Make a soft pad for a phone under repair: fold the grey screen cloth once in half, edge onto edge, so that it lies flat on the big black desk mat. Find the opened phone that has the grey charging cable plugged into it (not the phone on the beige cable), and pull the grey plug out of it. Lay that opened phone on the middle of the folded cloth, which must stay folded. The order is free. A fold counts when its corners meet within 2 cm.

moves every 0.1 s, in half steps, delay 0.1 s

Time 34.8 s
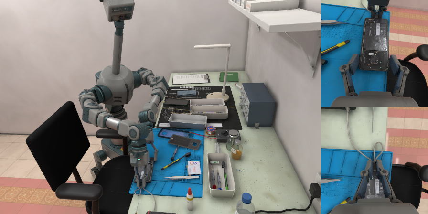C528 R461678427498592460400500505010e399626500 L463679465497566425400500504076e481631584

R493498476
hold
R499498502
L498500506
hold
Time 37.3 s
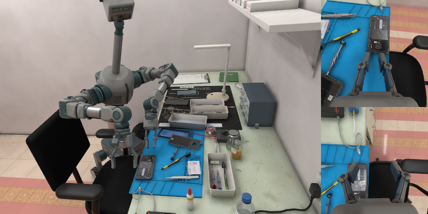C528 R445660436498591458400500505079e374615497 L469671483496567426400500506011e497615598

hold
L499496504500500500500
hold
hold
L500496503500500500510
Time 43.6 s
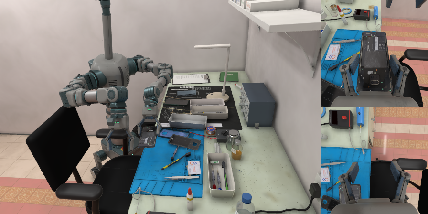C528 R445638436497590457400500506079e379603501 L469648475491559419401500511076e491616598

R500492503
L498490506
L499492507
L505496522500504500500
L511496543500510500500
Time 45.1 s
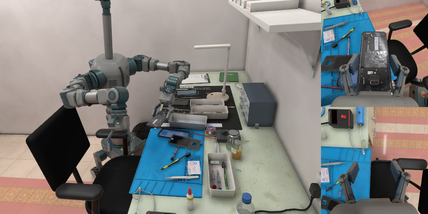C528 R445638436497591458400500506079e379603501 L483651521460559430413501550076e522626638

L527500600502526501500
L528502601500526500500
L530502602500528500500e510514570
L530502602500528500500
L530502599500526500500
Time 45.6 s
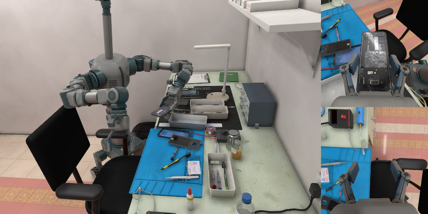C528 R445638436497591458400500505079e379603501 L490652549445559441428501569076e527631660

L531502601502526501500
L531504601502528501500
L534506600500528500500
L535506599500524500500
L537506597500520500500
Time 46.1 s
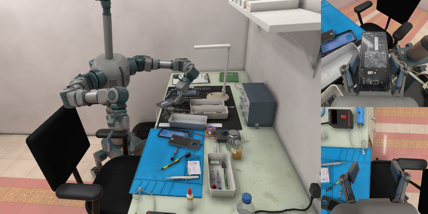C528 R445638436497591458400500505079e379603501 L499654576432559456447501584076e526633679

L537508597500516500500e490492556
L538508596502516501500e489490551
L539510597502516501500e489492545
L541512595500516500500
L541510595500516500500
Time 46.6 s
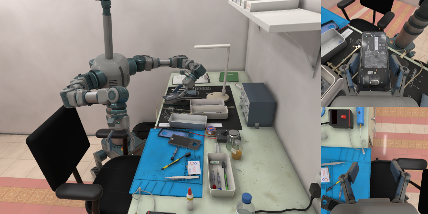C528 R445638436497591458400500505079e379603501 L509658602426559468460501592076e523631695

L542510594500516500500
L542512594502516501500
L542512594502516501500
L540512593501516498500
L539510589501516498500
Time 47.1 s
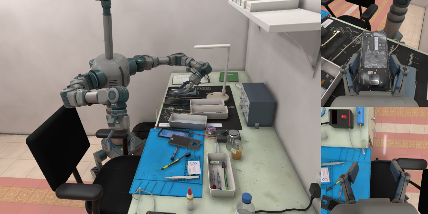C528 R445638436497591458400500505079e379603501 L521662628422558478474500596076e519629706

L530508574500512500500
L521504553500508500500
L511500527
hold
L497496500500502500500
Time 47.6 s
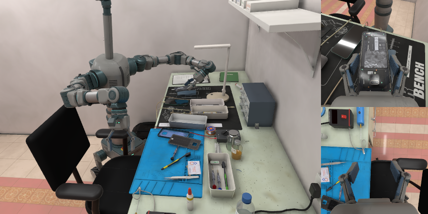C528 R445638436497590458400500505079e379603501 L529664645420559485482501598076e516628711

hold
hold
L499500507500504500500
L502508517500510500500
L504516527502518501500e508500484
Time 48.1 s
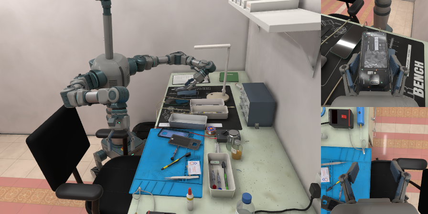C528 R445638436497590458400500505079e379603501 L529665645420559486484501599076e516628711

L506520533500524500500e512486479
L507520532500524497500e514476480
L504520527501520498500e512476479
L503520518501512498500e510490482
L501522511e507500488
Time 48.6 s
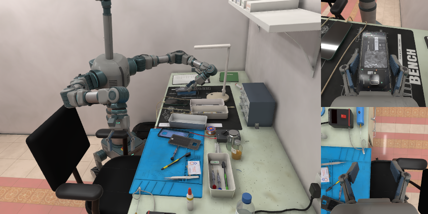C528 R445639436497591458400499505079e379603501 L531671653419559503504501600076e518624708

L498524506
L498520499500500500500
L497512500
hold
L497498500
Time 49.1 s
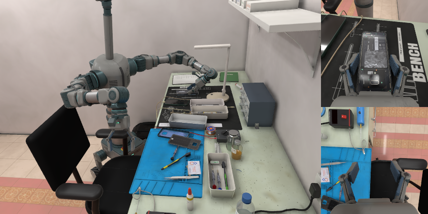C528 R445638436497590457400500505079e379604501 L531678655419559505506500600076e519625707

hold
hold
hold
hold
L495494496
hold
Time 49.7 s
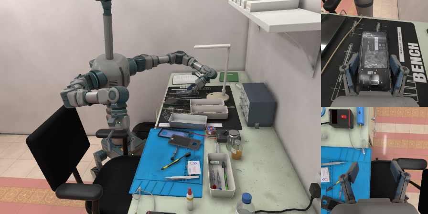C528 R445638436497590458400500506079e379604501 L531678655419559504506500600076e519625707

hold
L498496499
hold
L497496500500500500516
hold
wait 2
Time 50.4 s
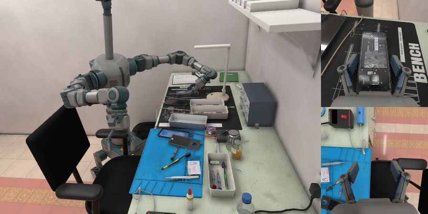C528 R445638436497590458400500505079e379604501 L531678654419559504506500600088e519625706

L497492500
L497474500499500494500
L498456506499500486500
L499446520499494479500
L498442534500490474500
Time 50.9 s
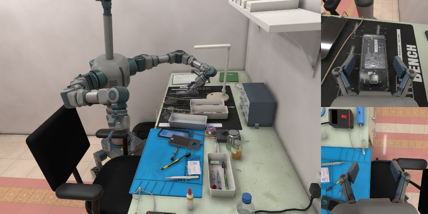C528 R445638436497590458400500505079e379604501 L531673655422563504506501600092e518623709

L498442547501486470500
L499444551501484470500
L499454543499488476500
L499468530500492484500
L499482514501496493500
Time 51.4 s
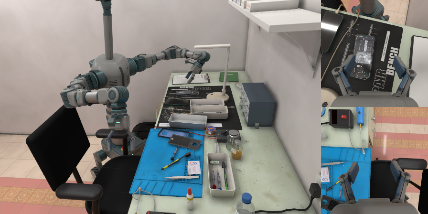C528 R445638436497590457400500506079e379604501 L531659666442581496494500600092e506619725

hold
hold
hold
hold
hold
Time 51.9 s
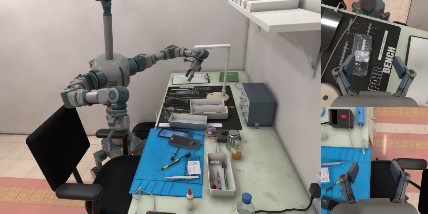C528 R445638436497590458400500505079e379604501 L531657668444583495492500600092e505619727

hold
hold
hold
hold
hold
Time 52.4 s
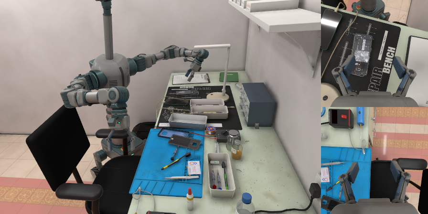C528 R445638436497590458400500505079e379604501 L531657668444583495492500600092e505619727

done
